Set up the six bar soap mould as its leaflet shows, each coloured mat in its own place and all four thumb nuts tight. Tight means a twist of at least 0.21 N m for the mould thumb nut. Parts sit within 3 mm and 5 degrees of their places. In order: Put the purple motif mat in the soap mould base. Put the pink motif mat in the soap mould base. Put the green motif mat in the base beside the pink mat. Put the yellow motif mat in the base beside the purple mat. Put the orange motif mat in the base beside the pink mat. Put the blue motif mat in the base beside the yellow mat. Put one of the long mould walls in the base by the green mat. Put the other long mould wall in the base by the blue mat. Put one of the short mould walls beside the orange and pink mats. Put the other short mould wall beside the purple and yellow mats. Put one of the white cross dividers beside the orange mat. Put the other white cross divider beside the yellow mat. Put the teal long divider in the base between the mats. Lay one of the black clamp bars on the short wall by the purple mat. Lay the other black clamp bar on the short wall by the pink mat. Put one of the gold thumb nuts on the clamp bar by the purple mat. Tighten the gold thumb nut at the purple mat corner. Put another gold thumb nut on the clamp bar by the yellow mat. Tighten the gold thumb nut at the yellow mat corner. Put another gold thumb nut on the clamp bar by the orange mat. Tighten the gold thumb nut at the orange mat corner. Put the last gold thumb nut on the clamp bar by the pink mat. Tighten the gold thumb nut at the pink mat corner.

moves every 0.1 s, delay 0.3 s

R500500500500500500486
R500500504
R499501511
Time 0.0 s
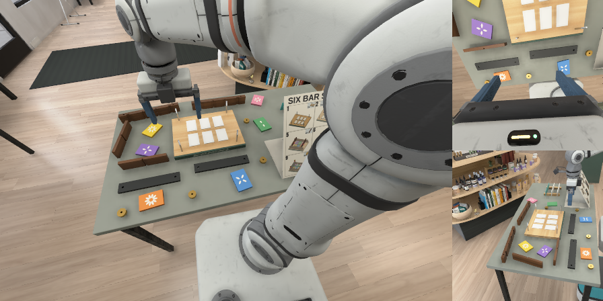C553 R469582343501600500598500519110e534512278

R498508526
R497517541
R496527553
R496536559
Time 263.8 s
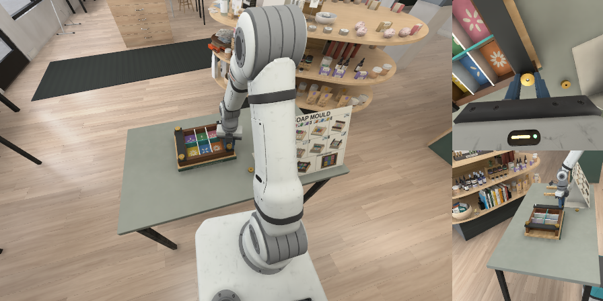C553 R507665382501600499598499481025e520530331

R500500500501563500500
R500500500500562500500
R500500500500562500500
R500500500500563500500
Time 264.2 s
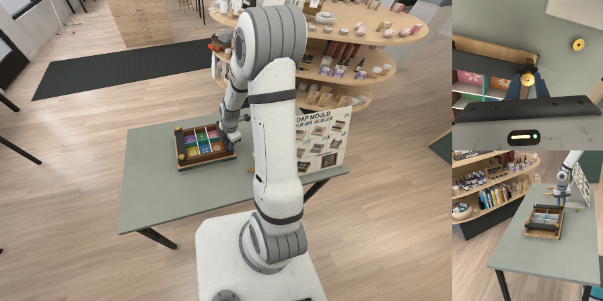C553 R507665382500600499546499411025e520530331

R500500500500563500500
R500500500500563500500
R500500500500559500500
R500500500500538500500
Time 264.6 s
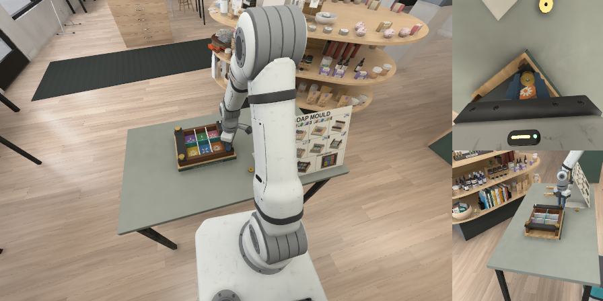C553 R507665382500600499460499408025e520530332

R500500500500515500500
hold
hold
R500500500500475500514
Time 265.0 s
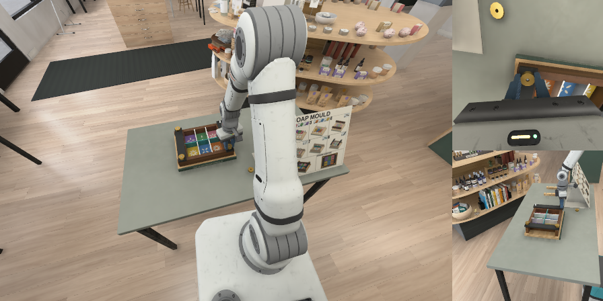C553 R507665382500600499413500451025e520530332

R500500500500451500509
R500500500500438500500
R500500500500437500500
R500500499500437500500
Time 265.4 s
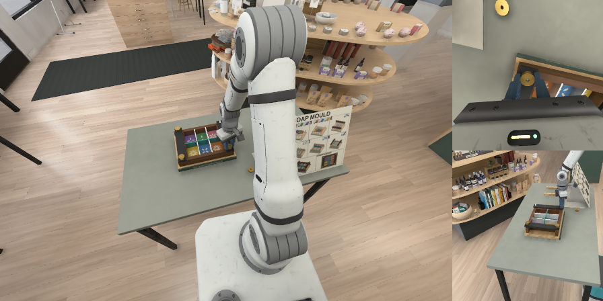C553 R507665382500600499417500444025e520530332

R500500499500438500500
R500500500500438500500
R500500500500437500500
R500500500500437500500
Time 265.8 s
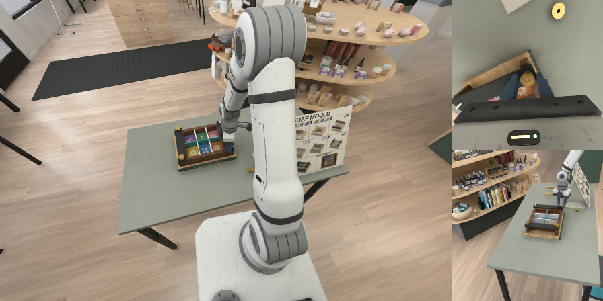C553 R507665382500600499503499400034e520530332

R500500500500437500500
R501499500500437500500
R501500500499437500500
R500500499499437500500
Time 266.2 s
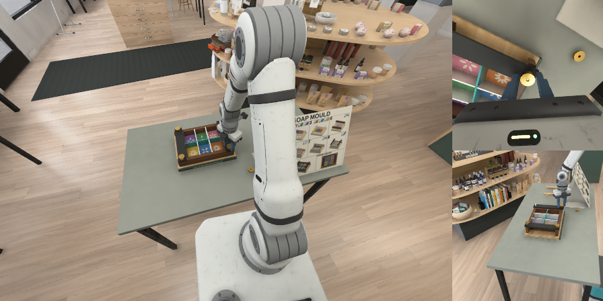C553 R507665382500600500572499431034e520530331

R499500500500437500500
R500499500501438500500
R500499500500438500500
R500500500500437500500
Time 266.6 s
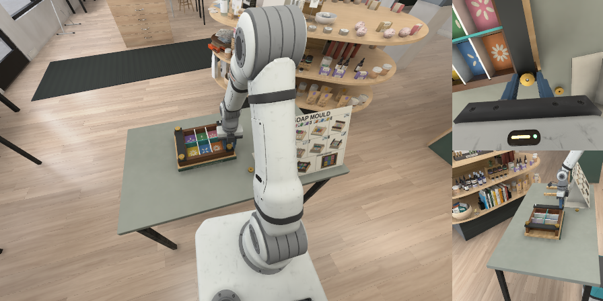C553 R507665382500600499597500525034e520530332

R500500500500437500500
R500500500500437500500
R500500500500437500500
R500500500500437500500
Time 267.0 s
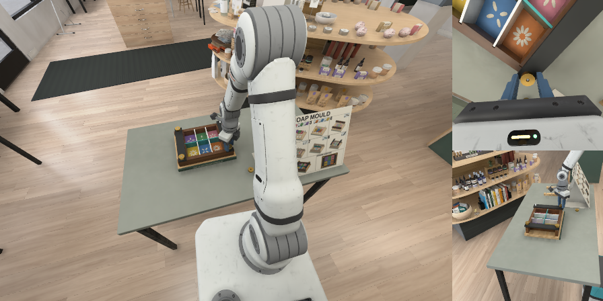C553 R507665382500600499542501591034e520530331

R500500500500438500500
R500499499500438500500
R500500500500445500486
R500500500501486500500
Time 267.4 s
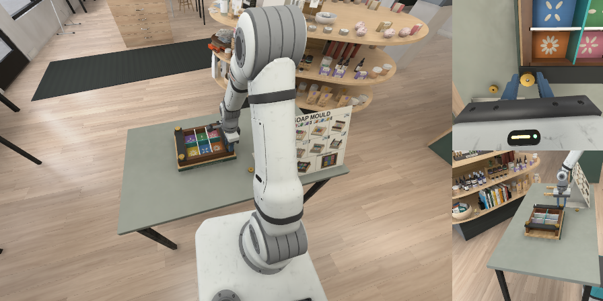C553 R507665382500600499455501589034e520530332

R500500500501532500500
R500499500500558500500
R500500500500563500500
R500500500500563500500
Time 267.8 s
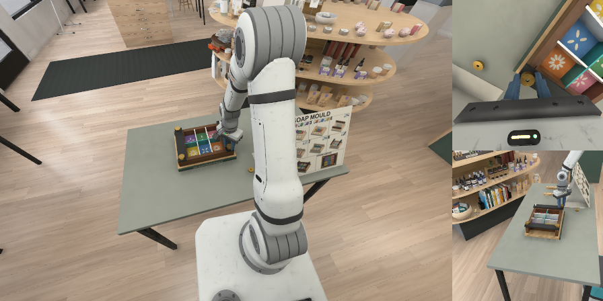C553 R507665382500600500421501561028e520530332

R500500500500563500490
R500500500500563500500
R500500499500563500500
R500500499500563500500
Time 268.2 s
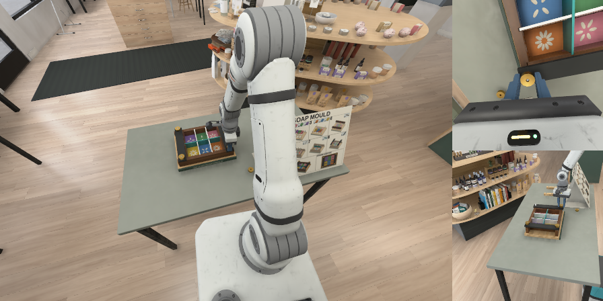C553 R507665382501600499498501600027e520530332

R500500499500563500500
R500500499500563500500
R500500499500563500500
R500500499500563500500
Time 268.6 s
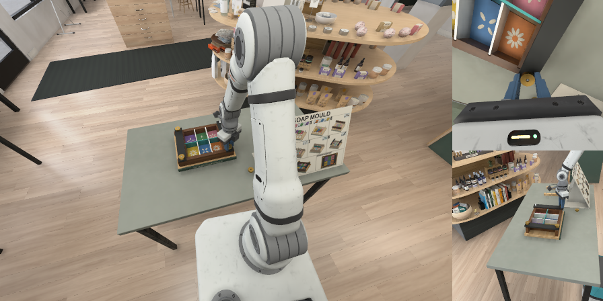C553 R507665382500600499577500564027e520530332

R500500499500563500500
R500500499500563500500
R500500499500563500500
R500500499500563500500
